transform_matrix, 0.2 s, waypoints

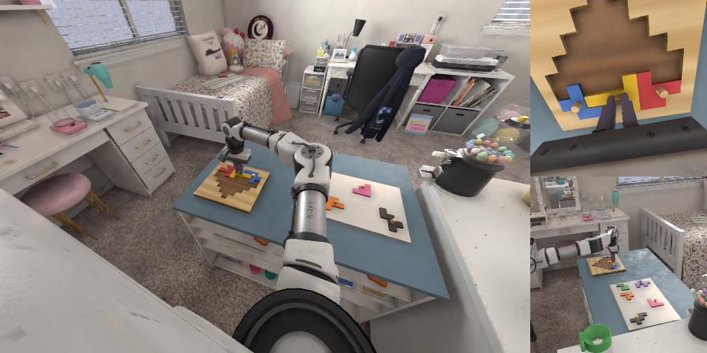R 734 403 35, 0 0 -100, -13 99 0, 11. Base. Camera 243 35 596, 64 31 -70, 43 -90 0
matrix: -0.992 -0.126 0.005 0.734 -0.126 0.992 0.002 0.403 -0.005 0.002 -1.000 0.035; gripper: 0.011
base: 0.000 0.000 0.000

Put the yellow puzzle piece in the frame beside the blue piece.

matrix: -0.993 -0.118 0.005 0.734 -0.118 0.993 0.002 0.403 -0.005 0.002 -1.000 0.033; gripper: 0.032
